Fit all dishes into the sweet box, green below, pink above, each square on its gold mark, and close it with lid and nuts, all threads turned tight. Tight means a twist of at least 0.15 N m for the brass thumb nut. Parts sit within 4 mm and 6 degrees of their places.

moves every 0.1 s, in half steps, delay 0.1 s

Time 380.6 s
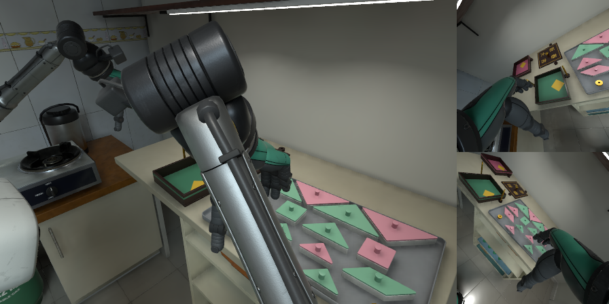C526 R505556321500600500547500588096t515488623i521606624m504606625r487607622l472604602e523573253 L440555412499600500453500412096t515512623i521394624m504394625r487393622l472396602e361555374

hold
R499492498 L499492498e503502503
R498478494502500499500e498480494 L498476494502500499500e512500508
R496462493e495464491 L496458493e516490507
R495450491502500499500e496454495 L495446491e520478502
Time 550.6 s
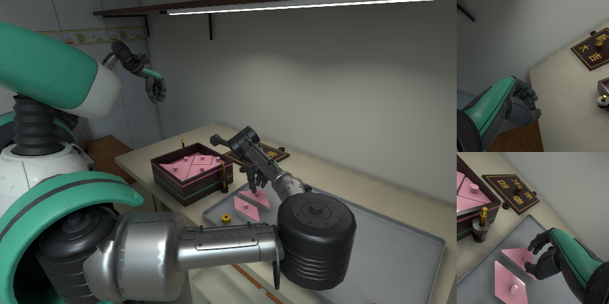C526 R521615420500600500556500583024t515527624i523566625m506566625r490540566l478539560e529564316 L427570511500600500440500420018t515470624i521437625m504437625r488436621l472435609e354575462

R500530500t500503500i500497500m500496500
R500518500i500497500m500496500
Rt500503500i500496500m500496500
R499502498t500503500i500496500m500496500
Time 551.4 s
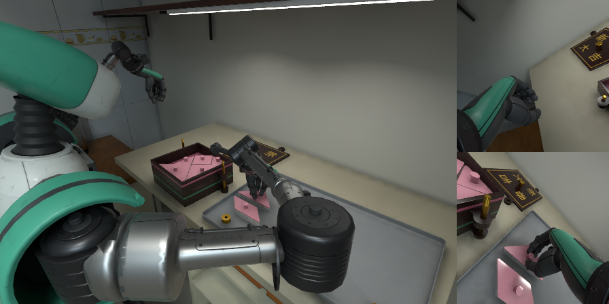C526 R521620420500600500556500583010t515533624i523559625m506557625r490540566l478539560e529566317 L427570511500600500440500420018t515470624i521437625m504437625r488436621l472435609e354575462

Rt500501500m500495500
Rt500503499i500499499m500499499l501500499
Rt500507498i500498499m500499498r500500497l501500497
hold
R500498500t500507498i499497499m500497499r500500497l501500497
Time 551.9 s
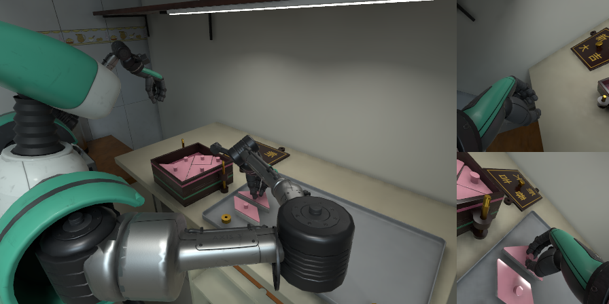C526 R521620420500600500556500583007t515534624i524557625m506554625r490540565l479539559e529566317 L427570511500600500440500420018t515470624i521437625m504437625r488436621l472435609e354575462

R500486500r500500497l501500497
R500470500
R500442500r500500497l500501498
R500420500
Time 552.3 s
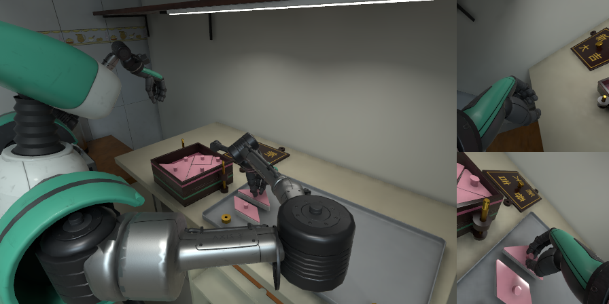C526 R521617420500600500556500583006t515535624i523557625m506554625r490540561l479539555e529565317 L427570511500600500440500420018t515470624i521437625m504437625r488436621l472435609e354575462

R500406500
R498404501t501506499r500501498l500501499e496458505
R490404510500496500500
R478408522500492500500
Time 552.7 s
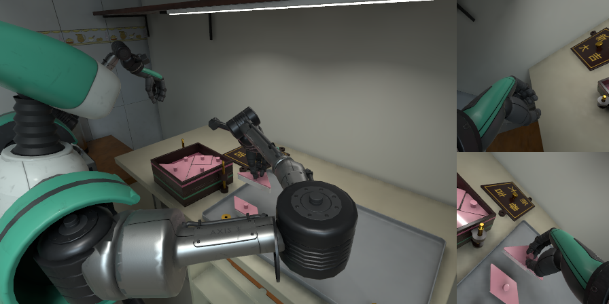C526 R521600420500600500556500583006t515535624i523557625m506554625r490540559l479540554e529559317 L427570511500600500440500420018t515470624i521437625m504437625r488436621l472435609e354575462

R455430542498484501500r500502499l500501499
R432452562498476501500
R411476582500468500500e477484585
R399494593502464499500e467486595
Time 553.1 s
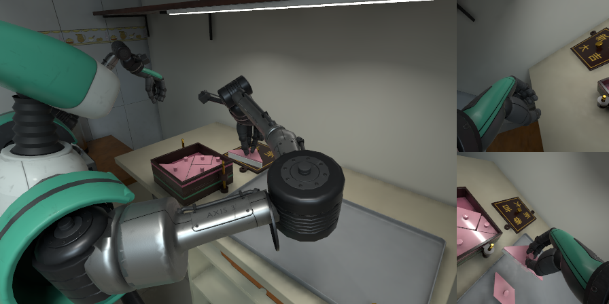C526 R512585429500600499546501589006t516535624i523557625m506554625r490542557l478541552e526552327 L427570511500600500441500420018t515470624i521437625m504437625r488436621l472435609e354575461

R395510598502462499500e460500599
R393520599503462501500e453508599
R392536597501462502500e447520596
R394542596501464502500e437526594
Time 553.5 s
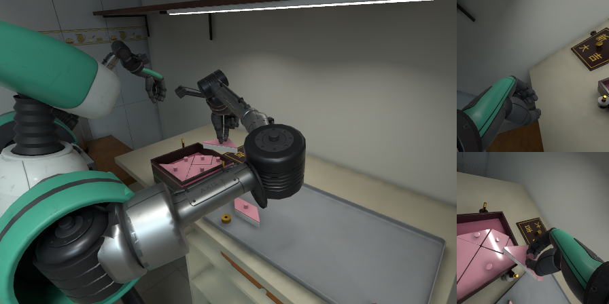C526 R491586449500600499521501598006t516535624i523557625m506554625r490543557l478541552e519551348 L427570511500600500441500420018t515470624i521437625m504437625r488436621l472435609e354575462

R403542588503466501500e434526585
R417538576503470501500
R441528553503480501500
R464516534503488501500
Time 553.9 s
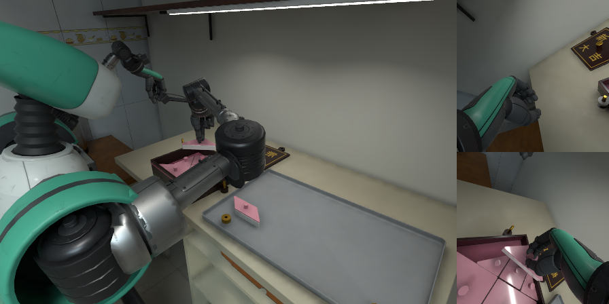C526 R471594468500600498496502600006t516535624i523557625m506554625r490543557l478541552e505556367 L427570511500600500441500420018t515470624i521437625m504437625r488436621l472435609e354575462

R486508515
R496502505503498501500
hold
R502500499502500499500
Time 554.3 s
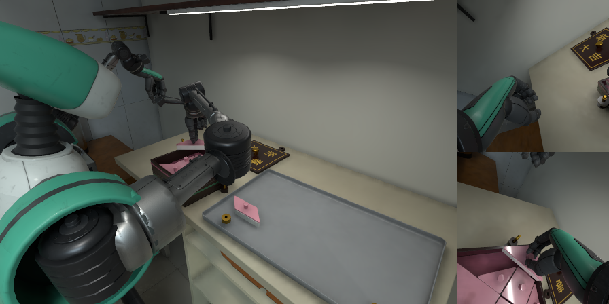C526 R466596473499600499490501600006t516535624i523557625m506554625r490543557l478541552e501558371 L427570511500600500440500420018t515470624i521437625m504437625r488436621l472435609e354575462

hold
hold
hold
R502500499
R504502500498498504500e501494497
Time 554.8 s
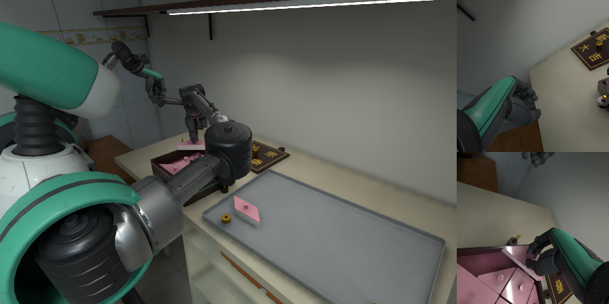C526 R466597473500600500490500600006t516535624i523557625m506554625r490543557l478541552e501559371 L427570511500600500440500420018t515470624i521437625m504437625r488436621l472435609e354575462

R507506500499496505500e502494499
R505508501
R503510501e502498499
R501508502498500501500e498498501
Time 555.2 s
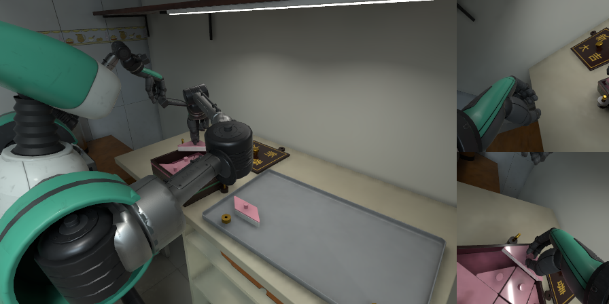C526 R467598473497600499488500599006t516535624i523557625m506554625r490543557l478541552e501558370 L427570511500600500440500420018t515470624i521437625m504437625r488436621l472435609e354575462

R500506504e495500503
R499508505
R499508505
R500510504
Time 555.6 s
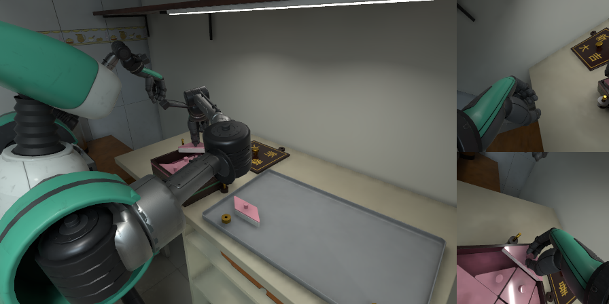C526 R467600474497600498488501599006t516535624i523557625m506554625r490543557l478541552e500558371 L427570511500600500440500420018t515470624i521437625m504437625r488436621l472435609e354575462

R500508504
R501508502
R500510500
R500512500
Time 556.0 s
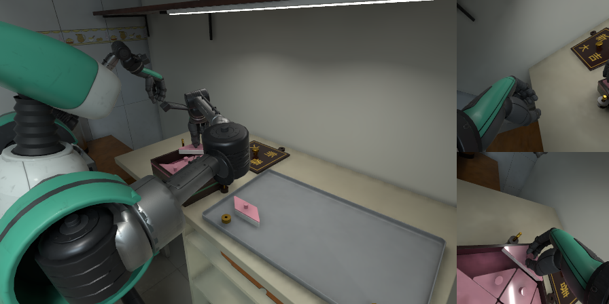C526 R468602475497600498488501599006t516535624i523557625m506554625r490543557l478541552e500559372 L427570511500600500440500420018t515470624i521437625m504437625r488436621l472435609e354575462

R500512500t499506498
R500510500
R500510500
R500510500
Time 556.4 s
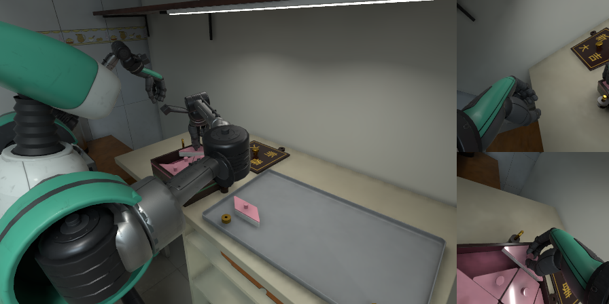C526 R467605475497600498488501599006t516535624i523557625m506554625r490543557l478541552e500561372 L427570511500600500440500420018t515470624i521437625m504437625r488436621l472435609e354575462

R502510499
R502510499
R500508500
hold
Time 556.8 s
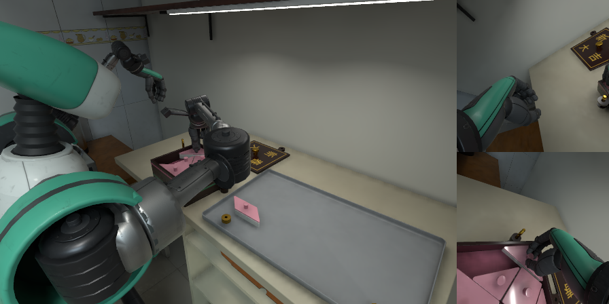C526 R467607475497600499488501599006t515535624i523557625m506554625r490543557l478541552e500562372 L427570511500600500440500420018t515470624i521437625m504437625r488436621l472435609e354575462

R500500500
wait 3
R500502500
R500506500t500505498i500498499m500499499
Rt500502500i500499500m500499500
Rt500499500i500501500m500501500
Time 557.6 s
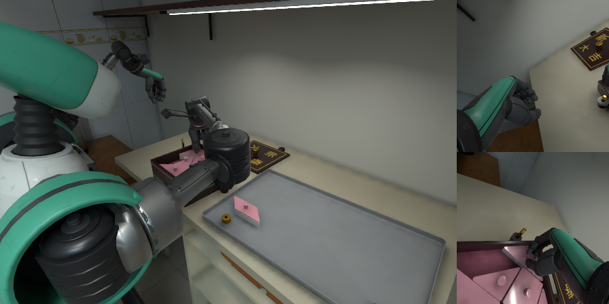C526 R467608475497600499488501599006t515534624i524557625m506554625r490543557l478541552e500562372 L427570511500600500440500420018t515470624i521437625m504437625r488436621l472435609e354575462

Rt500499500i500502500m500502500
Rt500498500i500502500m500503500
Rt500498500i500503500m500503500
Rt500496500i500504500m500504500
Rt500496500
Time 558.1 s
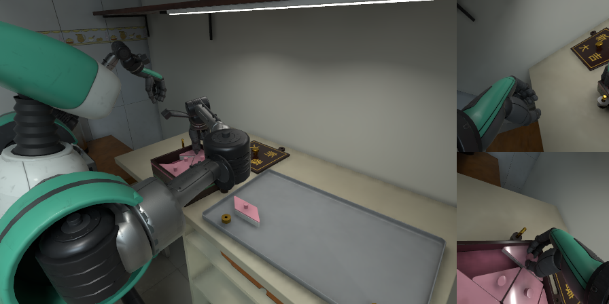C526 R468608475497600499488501599012t515532624i524560625m506556625r490543557l478541552e500562372 L427570511500600500440500420018t515470624i521437625m504437625r488436621l472435609e354575462

Rt500498500i500501500m500504501
Rt500501500
R500498500m500504501
R502488499
R506470494502498499500m500503501
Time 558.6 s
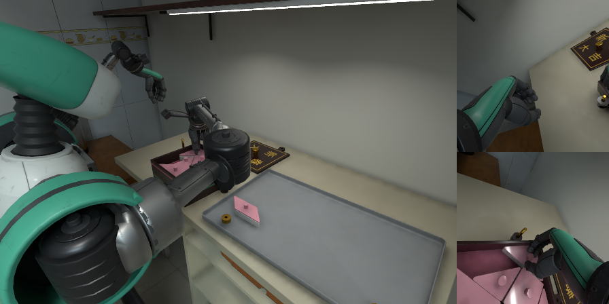C526 R467608475497600499488501599015t515530624i524562625m506559625r490543557l478541552e500562372 L427570511500600500440500420018t515470624i521437625m504437625r488436621l472435609e354575462

R517446478502492499500
R529428455500484500500t500498500i500503500m500505500r500498502l500499502e538468466
R548428428500474500500t500497500i500504500r500498504
R564442403500464500500l501498503
